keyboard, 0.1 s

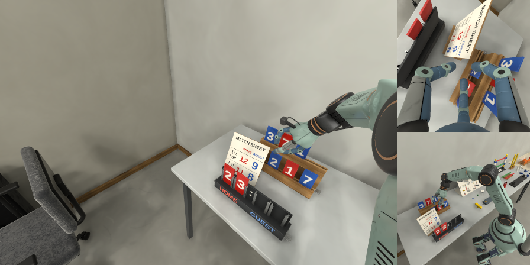R 317 443 519, -37 86 36, 71 2 70, 35, tips 0 -26 147, 22 13 146, -22 13 146. Base. Camera 667, 0 58 81, 100 0 0

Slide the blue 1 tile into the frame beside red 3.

> d21 r2 w10
